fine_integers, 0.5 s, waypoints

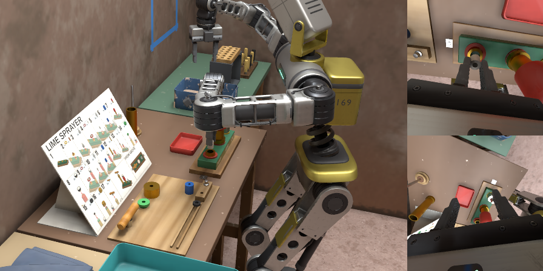R 334 -335 292, 0 0 -100, -97 -23 0, 64. L 318 -50 108, 0 0 -100, -42 -91 0, 19. Base. Camera 444 1630 1021, -5 -88 -47, -100 4 4
33405,-33479,29212,-24660,19453,-1,6358,31800,-5033,10791,-30676,6697,26,1935,0,0,0

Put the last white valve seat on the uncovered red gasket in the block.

33413,-33480,29214,-24663,19451,-2,6358,31783,-5022,7778,-30689,6706,-11,1347,-8,-2,-2
